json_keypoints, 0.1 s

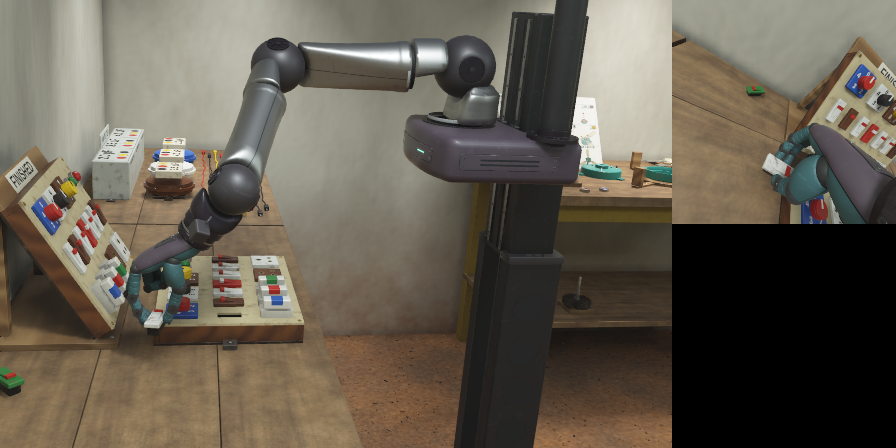R 615 263 79, 1 1 -100, 97 -23 0, 19, tips 15 30 124, 24 64 126, 7 64 125, -10 40 60, -21 39 54. Base. Camera 549 1355 559, -18 -94 -28, -98 17 6
{"arm": {"points": [613.8, 261.7, 199.3, 595.6, 267.1, 79.2, 633.5, 258.1, 79.4], "thumb": [15.4, 29.9, 124.0], "index": [24.0, 63.8, 125.6], "middle": [6.5, 64.1, 125.1], "ring": [-9.6, 40.4, 59.7], "little": [-21.0, 39.4, 54.4]}, "base": [0.0, 0.0, 0.000]}

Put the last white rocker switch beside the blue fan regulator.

{"arm": {"points": [590.7, 244.2, 210.6, 578.9, 245.5, 90.5, 603.0, 243.6, 90.6], "thumb": [16.5, 46.0, 119.3], "index": [22.7, 55.0, 123.2], "middle": [6.1, 56.1, 122.1], "ring": [-9.6, 41.5, 57.1], "little": [-21.0, 40.4, 52.7]}, "base": [-0.1, 0.0, 0.000]}
